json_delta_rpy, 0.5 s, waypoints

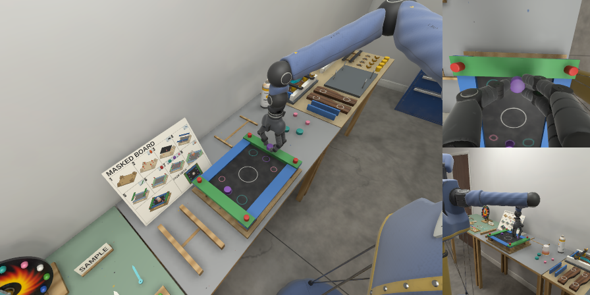R 595 -415 1021, 0 1 -100, -98 20 0, 21, tips 0 -22 177, 15 20 178, -15 22 178. Base. Camera 375 257 1773, 41 -53 -74, -83 -55 -7

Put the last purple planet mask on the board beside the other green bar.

{"arm": {"position": {"x": 0.2, "y": 31.3, "z": -18.9}, "rotation": {"roll": 0.4, "pitch": 0.1, "yaw": 0.0}, "grip": 0.03, "thumb": {"thumb_x": 0.0, "thumb_y": 10.3, "thumb_z": -3.3}, "index": {"index_x": 0.0, "index_y": -9.1, "index_z": -3.1}, "middle": {"middle_x": 0.0, "middle_y": -7.1, "middle_z": -2.1}}, "base": {"forward": 0.4, "left": -0.5, "turn_left": 0.1}}
